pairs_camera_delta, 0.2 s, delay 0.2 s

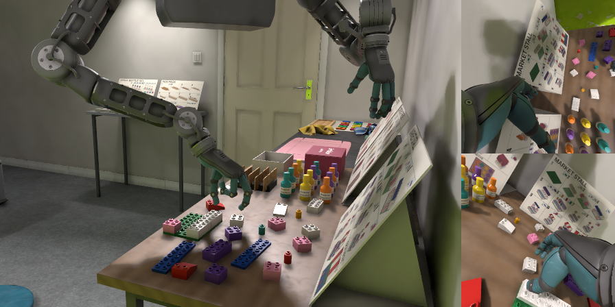R -3 122 952, 1 98 21, 91 8 -41, 57, tips 15 11 124, 24 82 125, 7 83 126, -10 40 66. L 346 -137 993, -17 77 62, -30 -64 71, 96, tips 15 12 123, 21 -106 124, 4 -106 125, -13 -107 122. Base. Camera 390, 2 -97 -22

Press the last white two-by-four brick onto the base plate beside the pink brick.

R: position x=+114 y=-9 z=+49 rotation rx=+0.4 ry=+0.8 rz=+0.6 grip=+1 thumb thumb_x=+0 thumb_y=+0 thumb_z=+0 index index_x=+0 index_y=+1 index_z=+0 middle middle_x=+0 middle_y=+0 middle_z=+0 ring ring_x=+0 ring_y=+0 ring_z=+0 | L: position x=+0 y=+0 z=+0 rotation rx=+0.0 ry=+0.0 rz=+0.1 | base forward=+0 left=+0 turn_left=+0.0
